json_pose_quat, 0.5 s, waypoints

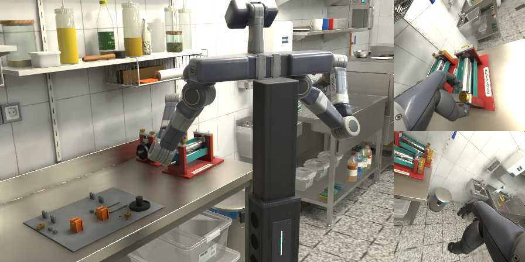R 283 -463 361, 0 0 -100, 100 1 0, 70, tips 15 4 124, 24 89 126, 6 89 125, -10 41 65, -22 39 59. L 516 141 209, -1 0 -100, -90 44 0, 45, tips 15 -17 124, 23 -76 126, 6 -77 125, -10 -40 66, -21 -39 60. Base. Camera -1357 740 768, 91 -33 -26, -35 -94 -3
{"right": {"position": [0.283, -0.463, 0.361], "rotation": [0.001, -0.705, -0.709, -0.001], "gripper": 0.070, "thumb": [0.015, 0.004, 0.124], "index": [0.024, 0.089, 0.126], "middle": [0.006, 0.089, 0.125], "ring": [-0.010, 0.041, 0.065], "little": [-0.022, 0.039, 0.059]}, "left": {"position": [0.516, 0.141, 0.209], "rotation": [0.004, 0.527, -0.850, 0.000], "gripper": 0.045, "thumb": [0.015, -0.017, 0.124], "index": [0.023, -0.076, 0.126], "middle": [0.006, -0.077, 0.125], "ring": [-0.010, -0.040, 0.066], "little": [-0.021, -0.039, 0.060]}, "base": [0.000, 0.000, 0.000]}

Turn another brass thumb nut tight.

{"right": {"position": [0.282, -0.462, 0.361], "little": [-0.021, 0.039, 0.059]}, "left": {"position": [0.521, 0.141, 0.196], "rotation": [-0.002, 0.527, -0.850, -0.003], "gripper": 0.033, "thumb": [0.015, -0.029, 0.122], "index": [0.023, -0.070, 0.124], "middle": [0.006, -0.071, 0.124], "ring": [-0.010, -0.040, 0.065], "little": [-0.021, -0.039, 0.058]}}
